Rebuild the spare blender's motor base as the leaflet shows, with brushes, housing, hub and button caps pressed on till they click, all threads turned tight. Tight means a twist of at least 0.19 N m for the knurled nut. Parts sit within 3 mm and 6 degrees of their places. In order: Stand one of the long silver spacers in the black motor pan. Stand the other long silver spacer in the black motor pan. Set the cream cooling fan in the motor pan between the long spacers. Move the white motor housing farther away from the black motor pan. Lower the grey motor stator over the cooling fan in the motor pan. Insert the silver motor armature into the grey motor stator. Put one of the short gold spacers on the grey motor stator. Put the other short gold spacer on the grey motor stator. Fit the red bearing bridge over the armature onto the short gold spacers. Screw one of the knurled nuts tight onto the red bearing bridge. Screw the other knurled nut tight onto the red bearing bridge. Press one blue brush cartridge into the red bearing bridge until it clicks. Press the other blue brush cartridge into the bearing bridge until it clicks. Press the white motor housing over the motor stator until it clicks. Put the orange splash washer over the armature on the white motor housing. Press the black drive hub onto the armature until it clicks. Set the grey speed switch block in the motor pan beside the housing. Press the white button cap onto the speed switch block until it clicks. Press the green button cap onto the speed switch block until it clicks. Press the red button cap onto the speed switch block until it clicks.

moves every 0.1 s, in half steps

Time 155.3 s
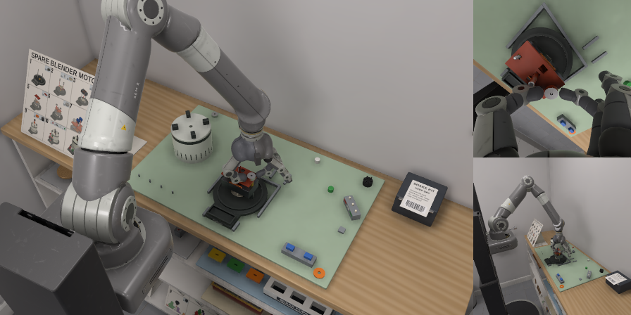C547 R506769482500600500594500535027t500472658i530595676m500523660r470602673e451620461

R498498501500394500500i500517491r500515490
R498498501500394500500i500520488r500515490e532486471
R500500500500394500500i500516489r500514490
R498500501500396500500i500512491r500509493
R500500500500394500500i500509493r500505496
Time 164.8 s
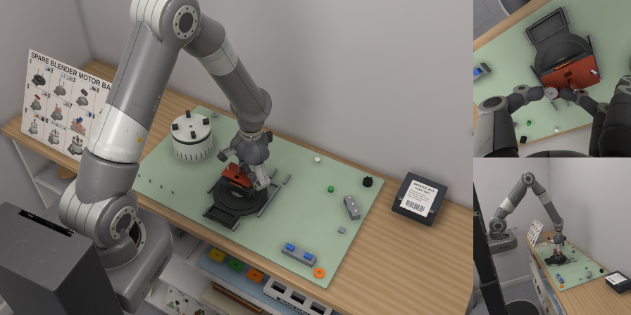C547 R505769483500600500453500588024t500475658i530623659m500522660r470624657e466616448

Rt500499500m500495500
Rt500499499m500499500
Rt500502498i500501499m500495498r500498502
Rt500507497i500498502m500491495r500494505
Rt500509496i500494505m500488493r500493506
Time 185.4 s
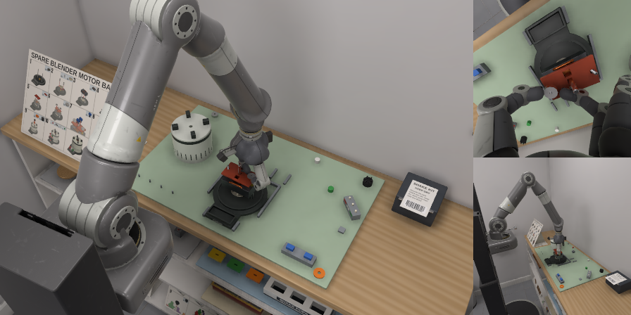C547 R505769483501600500453500588025t500474658i530622660m500522660r470625657e466616448

Rt500499500m500495500
Rm500495500
Rt500499500m500499500
R500500500t500504498i500501499m500496497r500497503
Rt500508497i500498502m500492495r500493506
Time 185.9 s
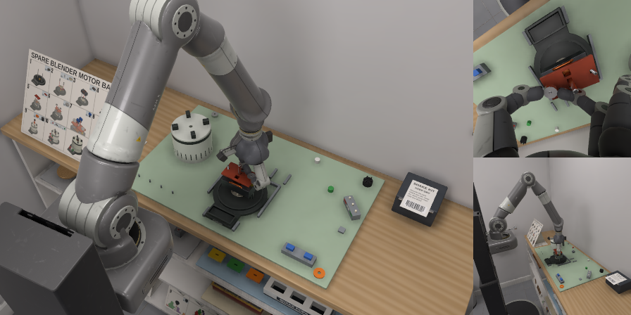C547 R505769483501600500453500588022t500473658i530621660m500519660r470625657e466616448

R502500499501506502500t500509496i500494505m500489494r500493506
R500500500501546502500i500492506r500492506
R500500500500588500500t500508497i500492506m500488495r500492506
R501498502499606498500t500508497i500493505r500492506e459508534
R501498502500608500500i500493504r500492505
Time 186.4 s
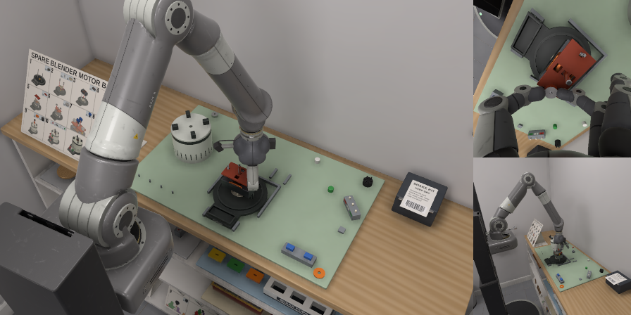C547 R506769483500600500497500600019t500476657i530612667m500518659r470614666e461617452

R500500500500608500500i500494504m500488494r500492505
R500500500500610500500i500495503r500492505
R500500500500610500500i500494503r500492505
R500500500500600500500i500496502e459518534
R501500502500560500500i500496502r500497501
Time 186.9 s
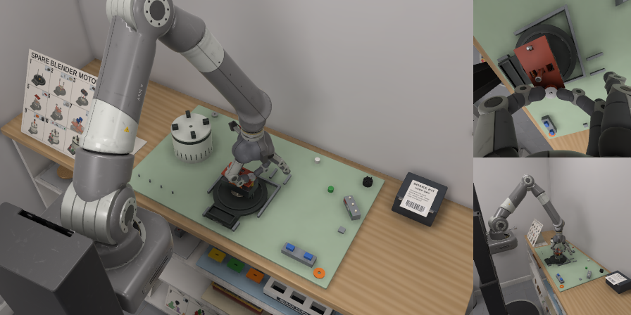C547 R506769482500600500589500546018t500476657i530602673m500518659r470601674e451620461

R499500503500520500500i500496502r500499500
Rr500499500
Ri500497501r500497501
R499500503499506498500t500506498m500491496
R501500502499544498500t500502499i500501500m500497499r500501500
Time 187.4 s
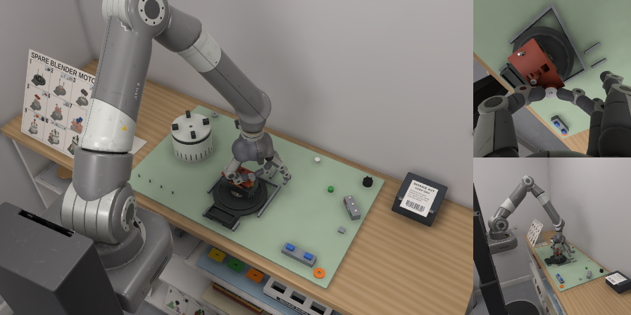C547 R506769482500600500594500534018t500476657i530597675m500518659r470597675e449621462

R500500500500576500500t500499500i500502499m500501500
R499500503500552500500t500498500m500502500r500502499
R501502502500504500500t500497500m500503500
R500500500500450500500t500496500m500503499
R500500500500410500500t500496500
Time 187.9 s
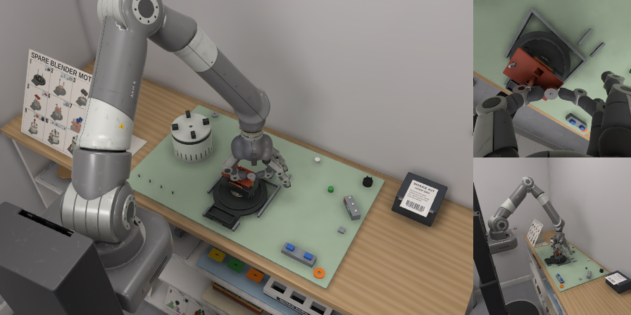C547 R506769483500600500599500516025t500473658i530599674m500521660r470599674e448622463

R500500500500394500500t500499500i500509495m500503500r500509495
R500500500500392500500i500516491r500516490
R500500500500394500500i500518488r500516490
R500498500500396500500i500514490m500501500r500515489
R498500501500396500500i500509493m500501500r500511492e528492477
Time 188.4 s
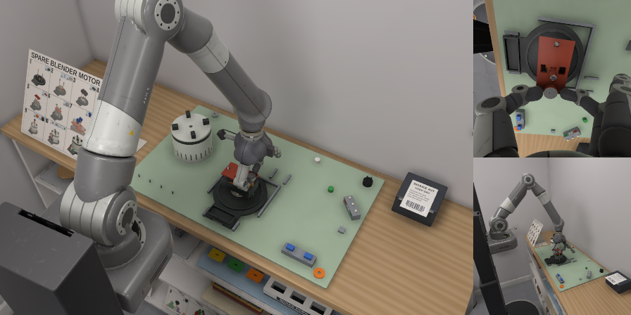C547 R506769483500600500538500592029t500472657i530616665m500524660r470616664e459617454

R498500501500394500500i500509492r500508494
R498500501500394500500i500505496
R499500498500402500500i500505496r500501499
R501500497500440500500r500501499
R500498500i500501498
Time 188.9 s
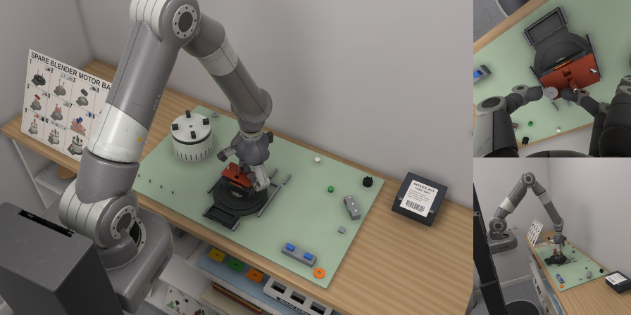C547 R506769483500600500453500588030t500472658i530624658m500525660r470623659e466616448

Ri500501499
Ri500503497
Rt500504500i500503497m500496500
Rt500505500m500495500
hold
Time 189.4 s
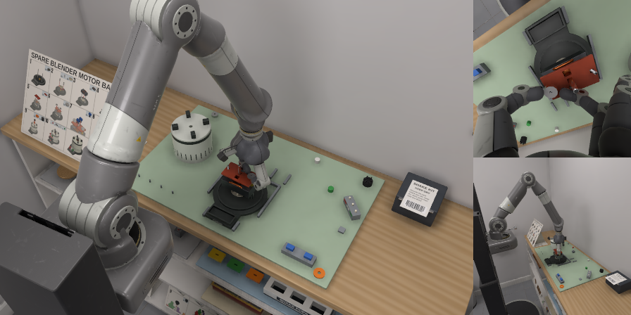C547 R505768483500600500453500588025t500474658i530621660m500522660r470623659e466616448

Rt500499500m500495500
Rm500495500
Rm500499500
Rt500503499i500503497m500497498r500501499
Rt500507497i500499501m500493495r500497502
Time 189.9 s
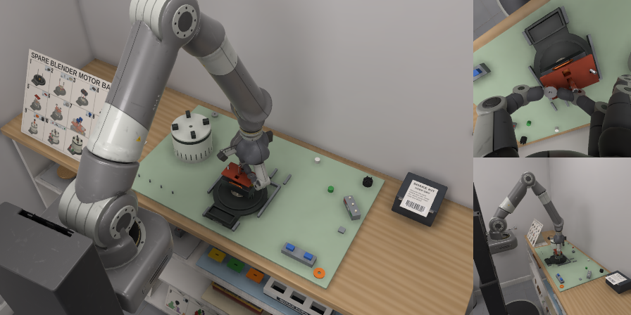C547 R505768483500600500453500588022t500474658i530620661m500518660r470623659e466616448

R500502500500506500500t500509496i500495504m500488494r500493506
R500500500500546500500i500493505r500491507
R500500500500588500500t500508497i500492506m500488495r500493505
R500500500500606500500i500492505r500494504
R500500500500608500500t500508497i500492505r500494504
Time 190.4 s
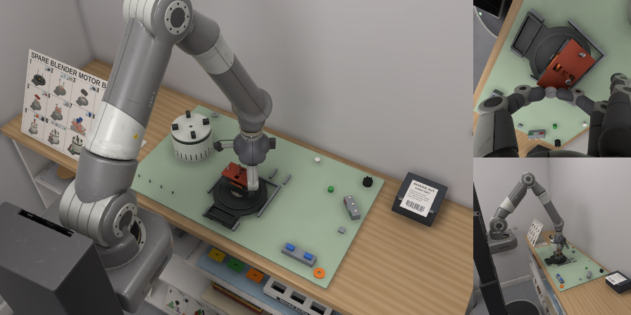C547 R506768483500600500507500600018t500476657i530611668m500517659r470611668e461616452

R500500500500608500500i500493504r500494504e459512534
R500500500500608500500i500493504r500494503
R500500500500608500500t500508497i500493504m500488494
R500502500500602500500i500494503r500497501
R499500503500562500500i500496502r500495503
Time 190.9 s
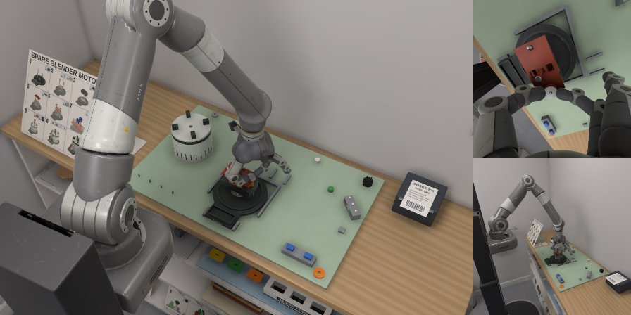C547 R506768482500600500589500545017t500476657i530600674m500517659r470603673e451620460

R499500503500520500500i500497501r500494503
Ri500497501
hold
R499502503499504498500t500506498i500498501m500491496
R501502502500544500500t500502499i500501500m500497499r500501500
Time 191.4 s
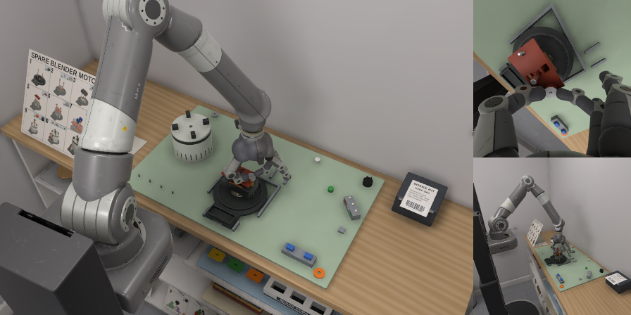C547 R506768483500600500594500535017t500477657i530596676m500517659r470597676e450621461

R500502500500578500500t500499500m500501500
R499502503500552500500t500498500m500502500
R499502503500504500500t500497500m500503500
R502500499500450500500t500495500m500503499e512494491
R502500499500410500500i500513492m500506500r500513492
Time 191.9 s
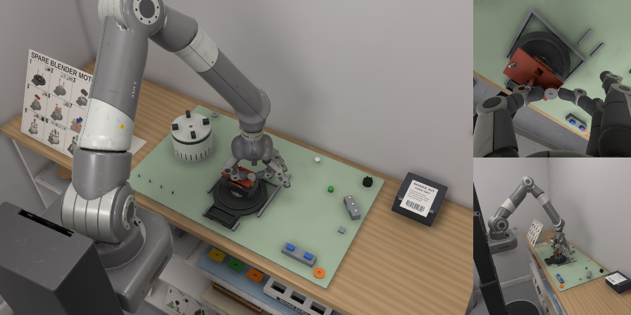C547 R506769483500600500599500516024t500474657i530597676m500521660r470598675e448622463

R498500501499394498500t500499500i500517490m500505500r500515491
R500500500499394498500i500516490r500516490
R500500500498394501500i500515489m500501500r500515489
R498498501498394501500i500511491r500512491
R498498501500396500500t500500501i500509493r500508493
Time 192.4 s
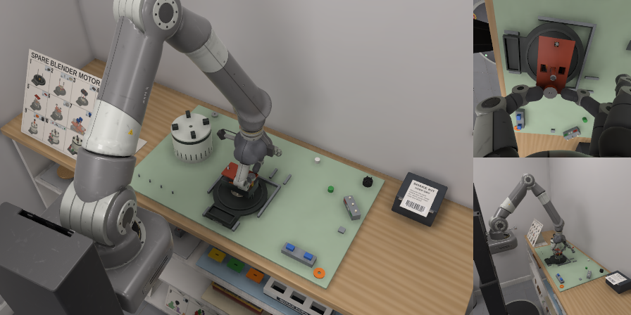C547 R506769483500600499538500592030t500472657i530620661m500526660r470620661e458618455

R498500501501396502500
R500500500501396502500r500503497
R500500500500402500500r500503497
R500500500500440500500
R500500500500480500500
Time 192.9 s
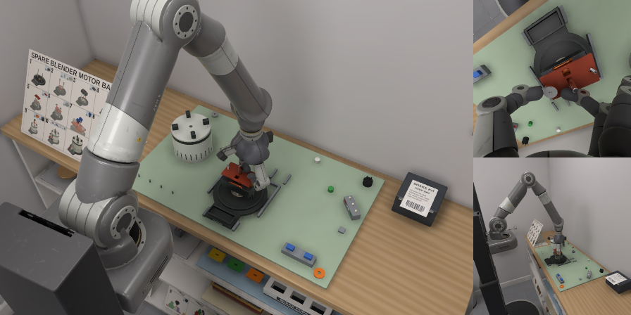C547 R505769483500600500456500590030t500472658i530624657m500526660r470621660e466616448

R500500500
Rr500503497
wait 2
Rr500503497
hold
Rr500503497
Rr500503497
Rt500504500m500496500r500507493
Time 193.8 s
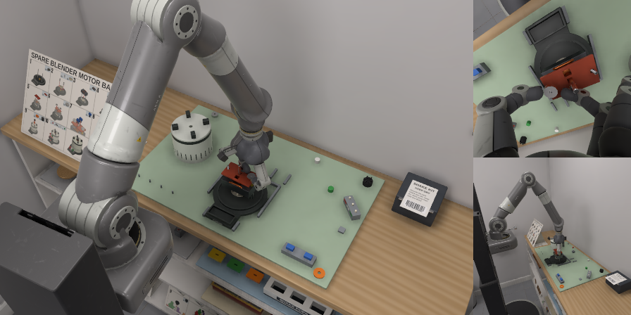C547 R506769483500600500453500588030t500472658i530624657m500526660r470616664e466616448

Rt500505500m500495500
hold
Rt500499500m500495501
Rm500495500
Rm500499500
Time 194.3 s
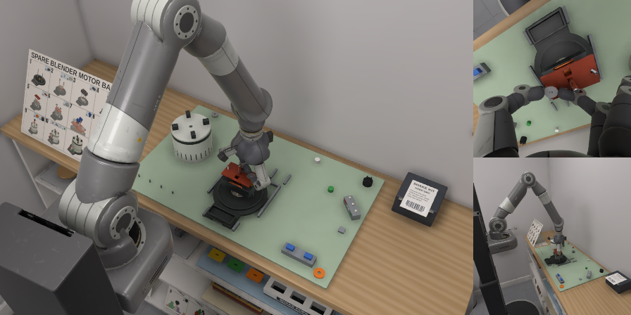C547 R506769483500600500453500588022t500474658i530624657m500519660r470619662e466616448

Rt500503498i500499501m500497498r500505496
Rt500507497i500495504m500493496r500501499
R500500500500508500500t500509496i500491507m500490494r500496503
R500500500500548500500i500492506m500490495r500492506e480502516
R500498500500588500500t500508497i500492506m500489495r500494505
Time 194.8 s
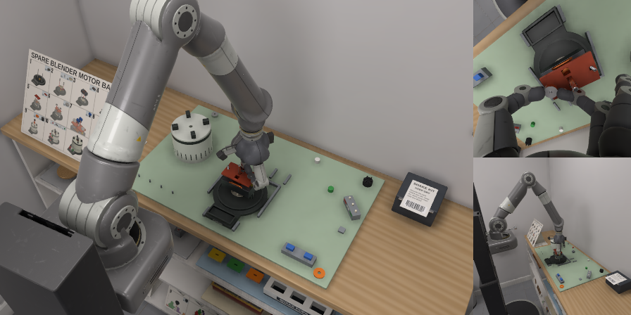C547 R506769483500600500459500591019t500476657i530618663m500518659r470615665e465616449

R500498500500606500500t500508497i500492505m500488495r500497502
R500500500500610500500i500492505r500499501
R500500500500610500500i500492505m500488494
R500500500500608500500i500492505r500497502e459512532
R498500501500608500500i500492505r500498501
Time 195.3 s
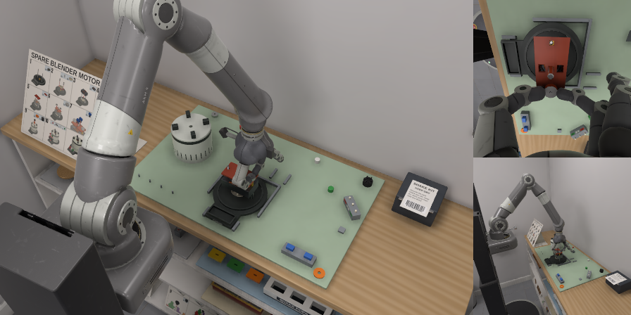C547 R506769483500600500564500577018t500476658i530605671m500518659r470609670e455619457

R498500501500602500500i500491504
R498500501500562500500i500494503r500498501
R498500501499520498500i500495502r500496502
hold
R499500503500500500500r500496502
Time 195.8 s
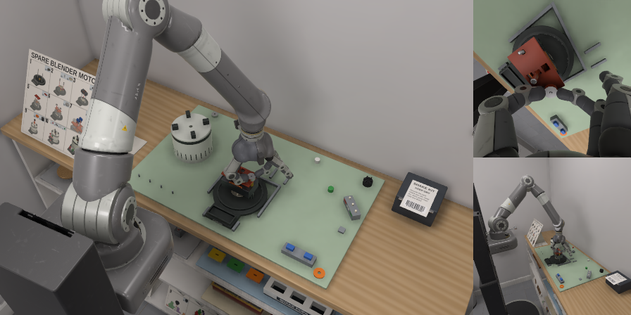C547 R506769482500600500593500537018t500476658i530596676m500518659r470604672e450621461

Rr500496502
R500500500
Rr500496502
hold
hold
R500500500500500500500r500498501
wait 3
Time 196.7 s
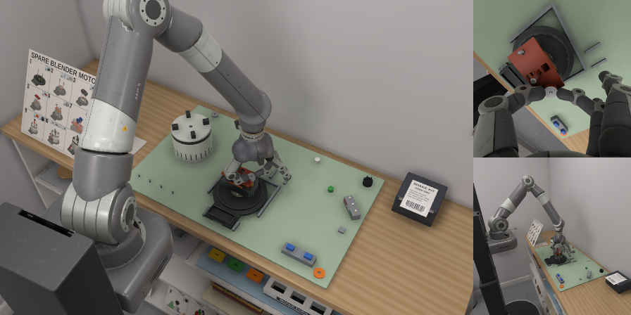C547 R506769482500600500593500537018t500476658i530595676m500518659r470597676e450621461

R500500500500506500500r500499500
R498500501500546500500t500504498m500494497
R499500503500578500500t500499500m500499500r500501500
R499500503500554500500t500498500m500501500r500501500
R499500503500504500500t500497500m500502500
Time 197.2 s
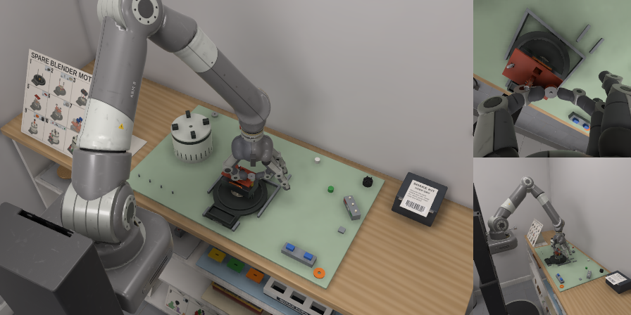C547 R506769482500600500600500501021t500475658i530595676m500519660r470597676e447623464

R501500502498450501500t500496500m500503499
R500500500499410498500m500503500
R500500500500396500500t500499500i500505497m500504500r500505497
R500498500500394500500i500516492r500515491
R501500502500394500500i500517491r500516490e531488474
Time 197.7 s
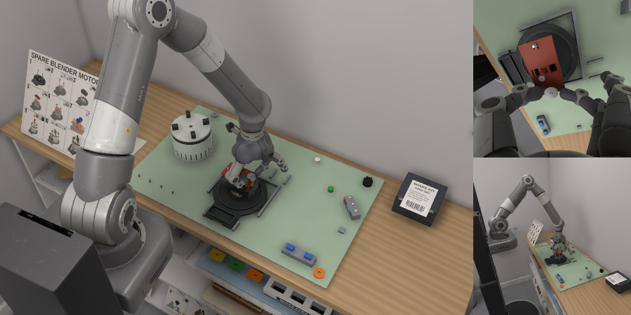C547 R506769483500600500572500569029t500472658i530601673m500524660r470603673e455619458

R498500501500394500500i500519488m500501500r500516489
R498500501500394500500i500514490m500501500r500514490
R498498501500394500500i500511491r500511492
R500500500500396500500
R497500499500404500500i500503497r500502498
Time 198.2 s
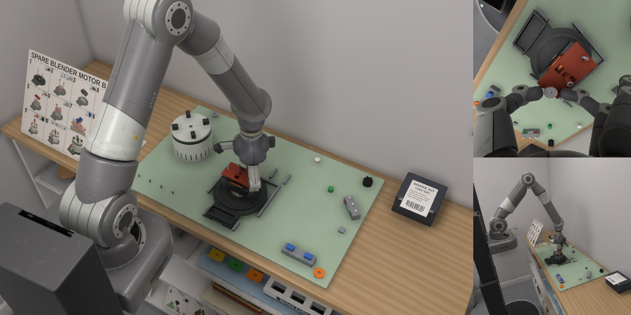C547 R505769483500600500478500598030t500472658i530623659m500525660r470623658e464616450

R500500500500440500500i500502498r500502498
hold
hold
R498500501
R498498501500500500500
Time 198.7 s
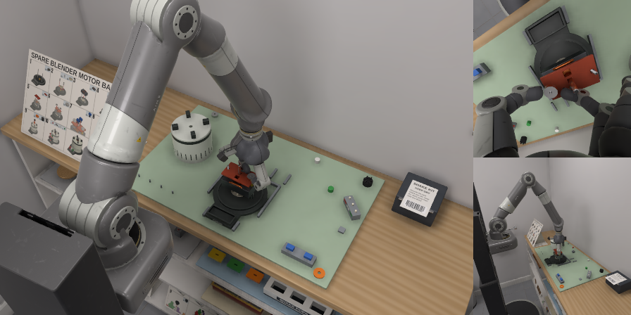C547 R505769483500600500453500588030t500472658i530624657m500525660r470623659e466616448

Rr500503497
R500500500t500505500m500495500r500502498
hold
Rm500495500
Rt500498500m500495500
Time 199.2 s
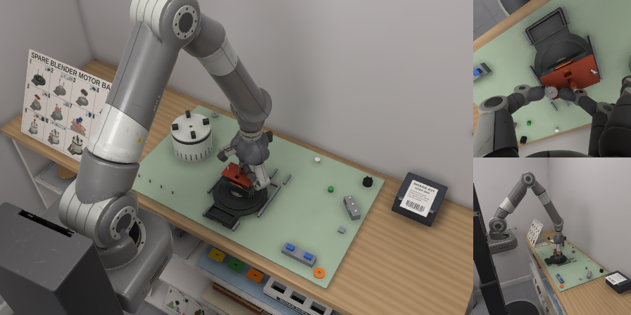C547 R505769483500600500453500588022t500475658i530624657m500521660r470622660e466616448

Rm500495500
Rt500499500m500499500
Rt500504499i500498502m500496498r500502498
Rt500508497i500493506m500492495r500498502
Rt500510496i500493506m500489494r500494505
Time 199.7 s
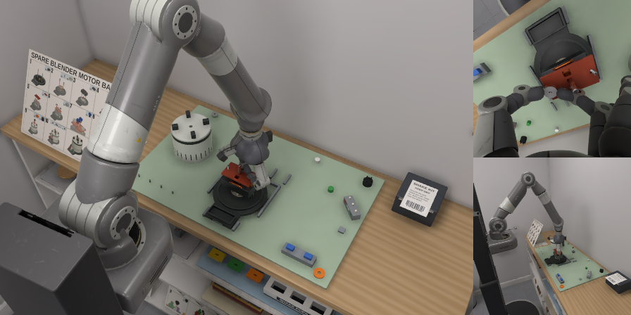C547 R505768483500600500453500588020t500475658i530622659m500518660r470620661e466616448

Rt500508496i500492506m500489494r500492506
R500500500500526500500t500509496i500492506m500488494r500491506
R500500500500570500500i500492506r500493505e476504522
R500500500500600500500i500492505r500492505
R500500500500608500500t500508497i500492505r500492505
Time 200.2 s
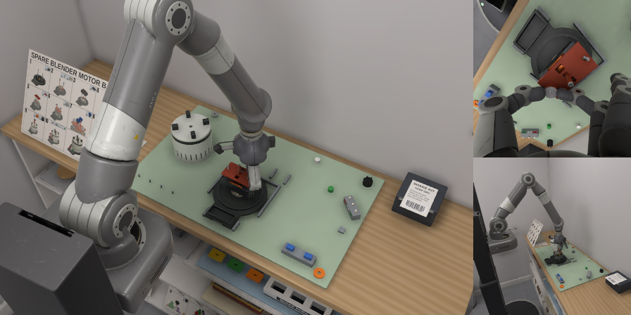C547 R506769483500600500497500600017t500477657i530610668m500517659r470609669e462616451

R500500500500608500500i500492505
R500500500500608500500i500492505m500487494r500495503e463512533
R500500500500608500500i500492504r500496502
R500500500500610500500
R500500500500584500500
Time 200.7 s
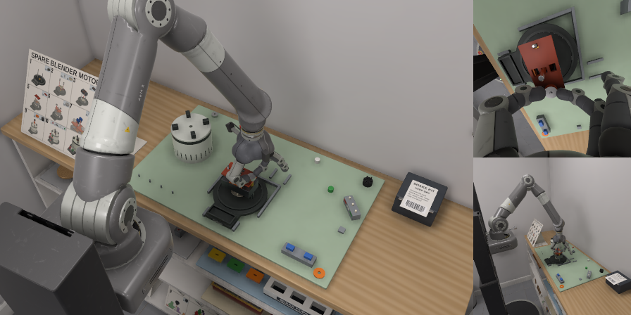C547 R506768483500600500585500553017t500477657i530598675m500517660r470600674e452620460

R498500501500538500500i500496501r500497501
hold
Ri500498501r500497501
Rr500497501
R498502501499524498500t500504498m500493497r500499500
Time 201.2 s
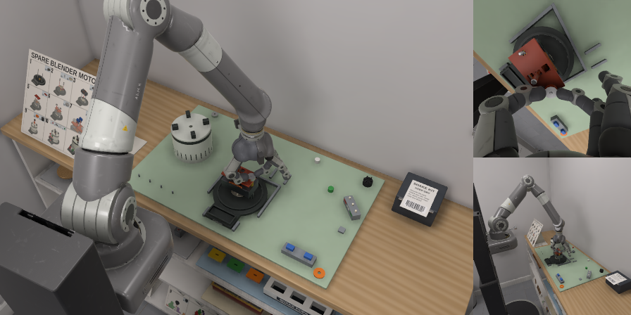C547 R506768483499600500593501537017t500477657i530595676m500517660r470597675e451620461

R500502500499568498500t500499500m500499500r500502499e468516524
R500500500500570500500t500498500m500501500
R499502503500530500500t500497500m500502500
R500502500500476500500t500496500m500503499
R499500498500428500500t500495501i500508496m500506500r500508496
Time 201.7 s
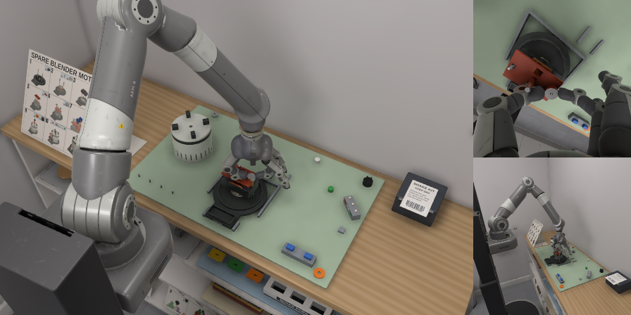C547 R506769483500600500600500503022t500475657i530595676m500520660r470598675e447622464

R500500500500402500500t500498501i500517491m500506500r500517490
R500500500500394500500i500523486m500504500r500519488
R500498500500392500500i500518488m500501500r500516489e534486470
R500498500500394500500i500513490r500511491
R498500501500394500500i500508494r500507494
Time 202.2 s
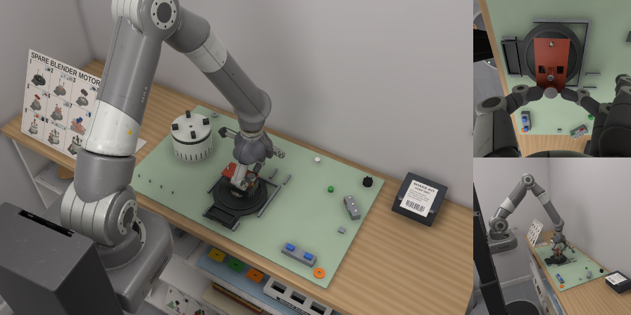C547 R506769483500600500548500588030t500472658i530619661m500525660r470620661e457618456

R498500501500394500500i500505496
R500500500500396500500r500503498
R499500498500396500500i500501499
R500500500500420500500
R500500500501462502500
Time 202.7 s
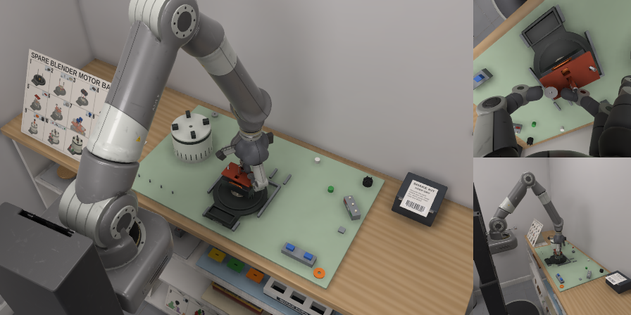C547 R505769483501600500456500590030t500472658i530624657m500525660r470625657e466616448

hold
R498500501500502500500
hold
R500498500
Re494500507
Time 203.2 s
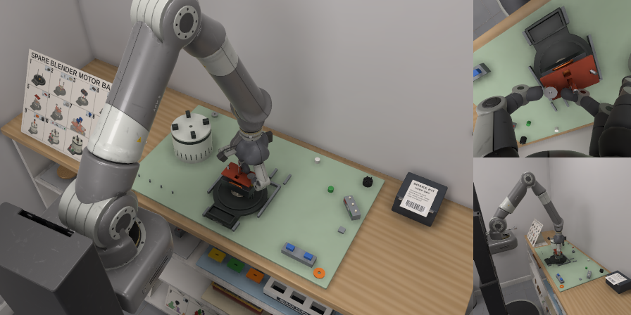C547 R505769483500600500453500588030t500472658i530625657m500525660r470625657e466616447

hold
hold
Rt500504500m500496500
Rt500505500m500495500
Rm500495500
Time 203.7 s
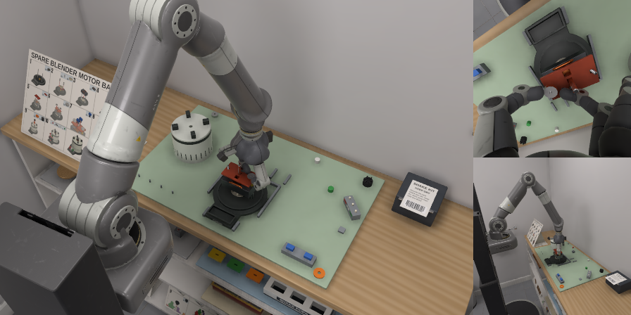C547 R505768483500600500453500588025t500474658i530625657m500522660r470625657e466616448

Rt500499499m500495500
Rt500498499m500495500
Rt500502498m500497498
Rt500508496i500495504m500490494r500497503
Rt500514494i500493506m500483490r500493506
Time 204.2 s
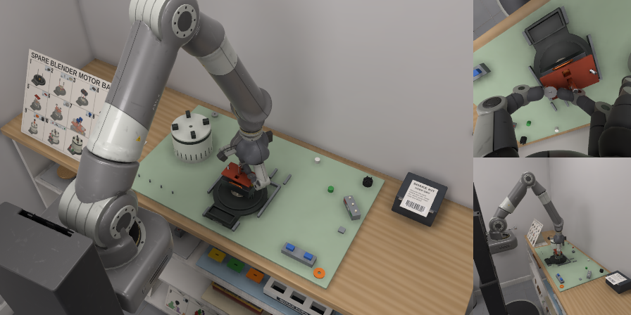C547 R505769483500600500453500588020t500474658i530624658m500518659r470624657e466616448

R500500500500504500500t500515493i500493506m500481489r500491508
R500500500500528500500t500515494i500492506m500480489r500492506
R500500500500556500500i500492506r500492506
R500500500500566500500i500492506m500479489r500493505
R500500500500568500500i500492505m500479488r500497502
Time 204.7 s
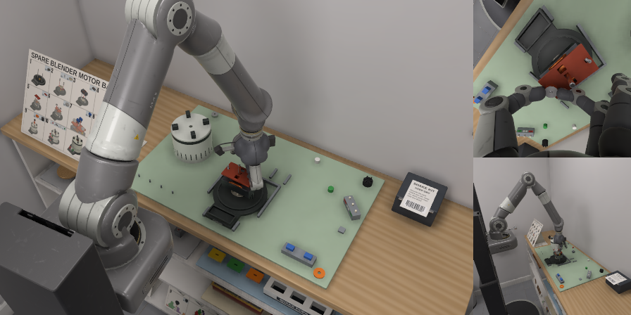C547 R506768483500600500480500598018t500477658i530613666m500518659r470610669e463616451

R501502502500568500500i500492505
R499502503500568500500i500493504
R498502501500568500500i500492504
R498502501500568500500
R501502502500568500500i500494503
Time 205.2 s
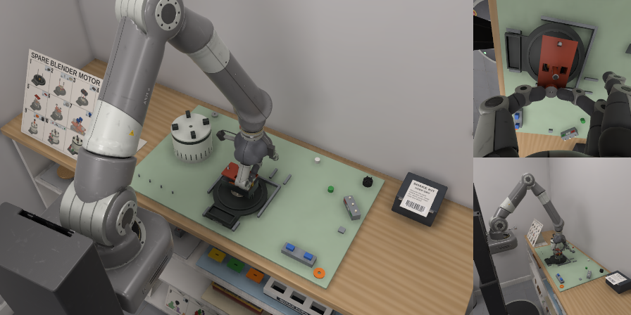C547 R506768483500600500544500590018t500477658i530601673m500518659r470605672e457617455

R501502502500568500500i500495502e470512524
R500502500500568500500
R499502503500568500500
R498502501500568500500
R500502500500568500500
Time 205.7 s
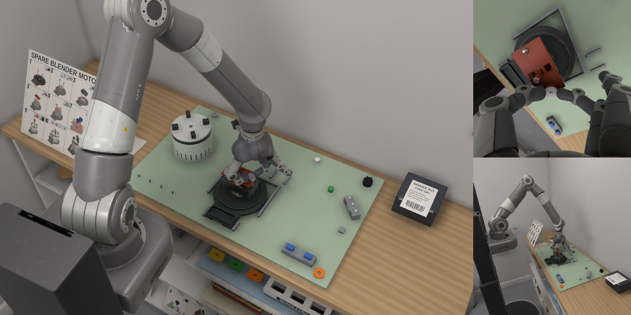C547 R506768483500600501592500539017t500477657i530595676m500518659r470605672e450620461

R500502500497568499500
R500502500497562499500
R500504500500538500500
hold
R500502500500502500500
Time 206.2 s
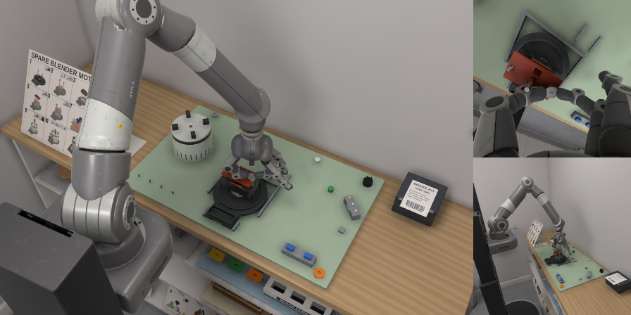C547 R506768483500600500600500497016t500478657i530595676m500517659r470605672e446623464

hold
hold
R500504500500494500500t500506497m500489494r500501499
R500504500500482500500t500499500m500499500r500501500
R500504500500446500500t500498500m500501500
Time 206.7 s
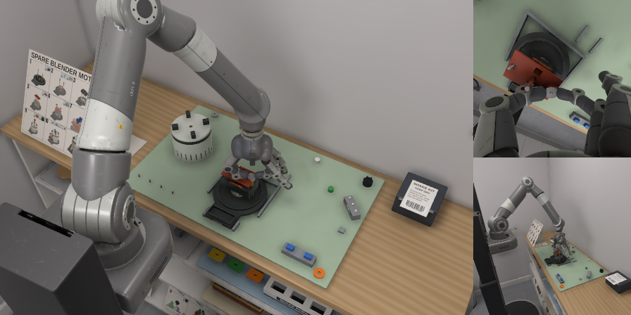C547 R506768483500600500600500500016t500478657i530595676m500517659r470604673e446622464

R500504500500410500500t500497500m500503500r500502499
R500502500500394500500t500496500m500503500e533484475
R500502500500392500500t500495501i500508496m500505500r500506496
R500500500500392500500t500496501i500516491m500505500r500511492
R500498500500394500500t500499500i500517491r500513490
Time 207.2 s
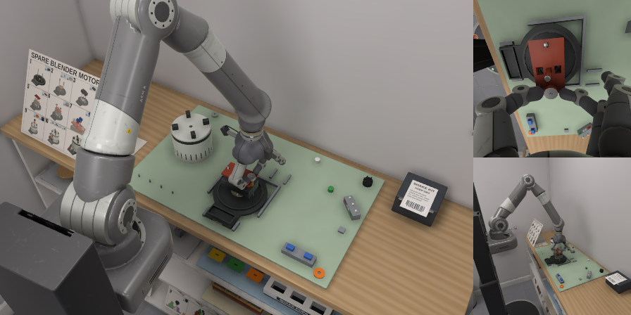C547 R506769483500600500557500582028t500472658i530602672m500524660r470610669e456618457

R500500500500394500500i500516490r500513490
R498500501500394500500t500501500i500513490r500509492
R498500501500394500500i500511491r500506495
R497500499500402500500
R500500500500440500500
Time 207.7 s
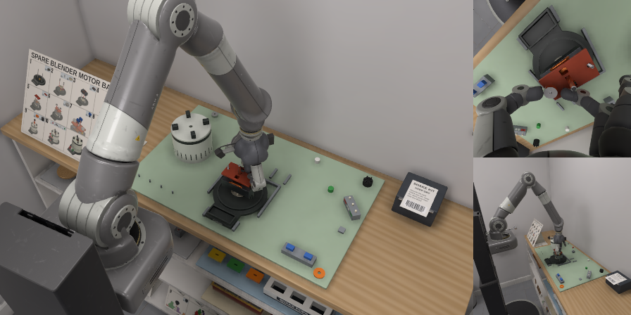C547 R505769483500600500460500592030t500473658i530623658m500525660r470625657e465616449

hold
R500500500500500500500i500501499
hold
Rt500504500m500496500
Rt500505500m500495500
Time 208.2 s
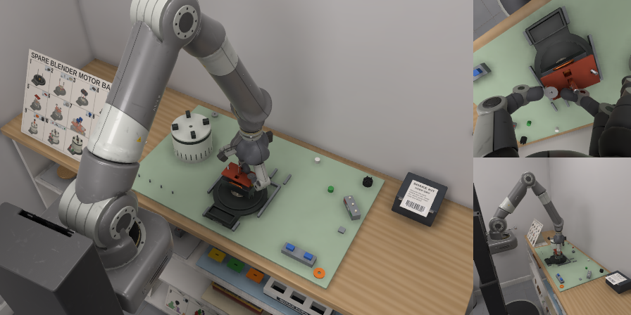C547 R505769483500600500453500588026t500474658i530624657m500524660r470624657e466616448

hold
Rt500499500m500495500
Rt500498500m500495500
Rt500501499i500500501m500497499
Rt500508496i500496504m500490494r500497503
